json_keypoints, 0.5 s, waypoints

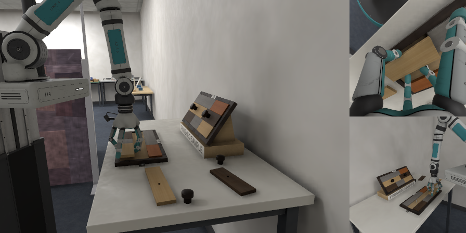R 359 132 43, 0 0 -100, 93 37 0, 60, tips 0 -36 147, 109 -36 132, 23 31 146, -23 31 147, -106 -35 135. Base. Camera 723 -730 364, -18 96 -21, 98 18 -2
{"arm": {"points": [359.6, 131.9, 162.7, 322.5, 116.8, 42.8, 396.4, 146.3, 42.6], "thumb": [0.0, -35.8, 146.5], "index": [109.5, -35.7, 132.3], "middle": [22.8, 31.4, 146.4], "ring": [-22.5, 31.4, 146.6], "little": [-105.6, -34.7, 135.0]}, "base": [0.0, 0.0, 0.000]}

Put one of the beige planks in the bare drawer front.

{"arm": {"points": [357.6, 131.5, 158.8, 327.3, 119.3, 38.9, 387.3, 143.3, 38.7], "thumb": [0.0, -32.4, 145.4], "index": [110.0, -35.9, 131.9], "middle": [22.1, 29.5, 145.9], "ring": [-21.1, 28.9, 146.7], "little": [-105.7, -34.8, 134.9]}, "base": [0.3, 0.3, 0.000]}
